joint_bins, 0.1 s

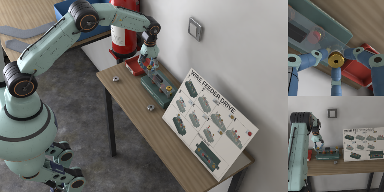R joints 0 42 73 0 57 -99, 594 3 120, 0 -1 -100, -17 99 -1, 31, tips 0 -24 146, 21 12 146, -20 12 146. Torso joints 269. Base. Camera -75 -1178 1361, 32 60 -73, 88 -47 1

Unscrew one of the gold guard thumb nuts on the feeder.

128 128 128 128 128 172 57 128 128 128 128 128 128 128 128 128 128 128 128 128
